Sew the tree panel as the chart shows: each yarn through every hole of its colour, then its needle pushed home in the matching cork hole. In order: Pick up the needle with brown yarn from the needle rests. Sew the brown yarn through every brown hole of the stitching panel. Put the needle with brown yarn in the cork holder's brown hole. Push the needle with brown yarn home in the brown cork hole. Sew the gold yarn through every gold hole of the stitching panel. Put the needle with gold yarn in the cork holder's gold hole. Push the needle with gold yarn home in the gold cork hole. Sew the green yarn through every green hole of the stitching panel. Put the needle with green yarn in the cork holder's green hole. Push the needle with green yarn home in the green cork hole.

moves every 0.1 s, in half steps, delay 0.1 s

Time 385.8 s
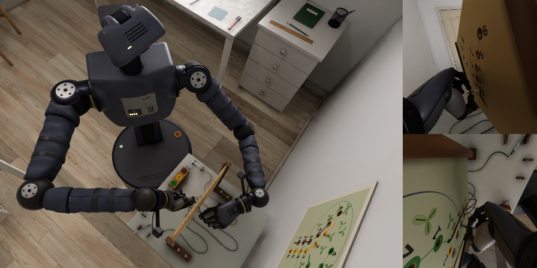C563 R512729295595521525480598494000t518538607i520552608m507543569r490541561l479541555e393688291 L518730282422562491550570551006t517469607i519440608m506457569r490459562l479460556e567735372

Li499498500r500500502
Lm500500502
Lr500500502l500500501
Lm500500501r500500502
Ll500501501
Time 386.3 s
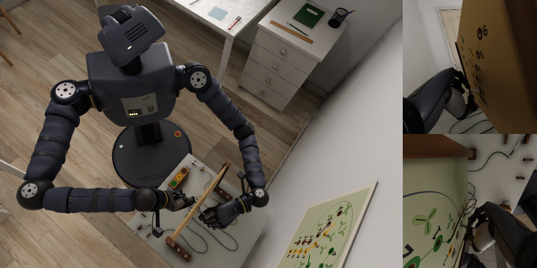C563 R512729295595521525480598494000t518538607i520552608m507543569r490541561l479541554e393688291 L518730282422562491550570551007t518469606i518436608m506457574r490459564l478460558e567735372

hold
hold
Ll501500501
hold
hold
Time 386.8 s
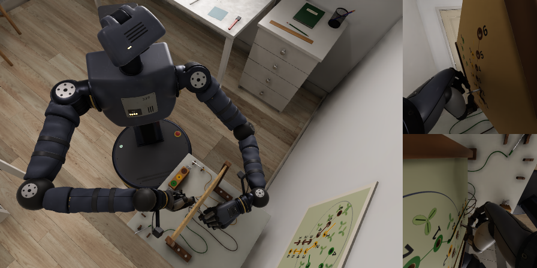C563 R512729295595521525480598494000t518538607i520552608m507543569r490541561l479541554e393688291 L518730282422562491550570551008t518469606i518436608m506457574r490459566l479461559e567735372

hold
hold
hold
hold
hold
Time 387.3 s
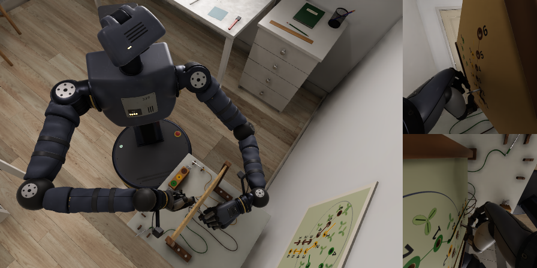C563 R512729295595521525480598494000t518538607i520552608m507543569r490541561l479541554e393688291 L518730282422562491550570551008t518469606i518436608m506457574r490459566l479461560e567735372

R487498517502496502500e490488501
R474498533504494502500e478488501 L500498500
R466496542502494502500e470494504 L506494502e504494500
R464494544e468494506 L514486501e508486500
R466490544 L516476503500502500500
